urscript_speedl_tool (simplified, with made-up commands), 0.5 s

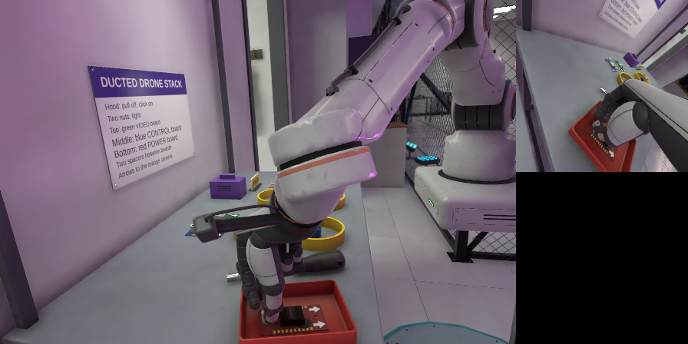R -12 313 404, 0 100 3, -33 -3 94, 17, tips 21 48 177, 34 85 178, 9 86 178, -14 57 94, -31 56 84. Base. Camera 1215, -2 25 97, 100 8 0

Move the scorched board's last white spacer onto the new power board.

speedl(in_tool([0.000, -0.001, 0.023, 0.00, 0.00, 0.00]), a=5)
rq_move(225)
set_thumb([0.001, 0.003, 0.000])
set_index([0.000, -0.002, 0.000])
set_middle([0.000, -0.002, 0.000])
set_ring([0.000, 0.000, 0.000])
set_little([0.000, 0.000, 0.000])
set_base([0.000, 0.000, 0.000])
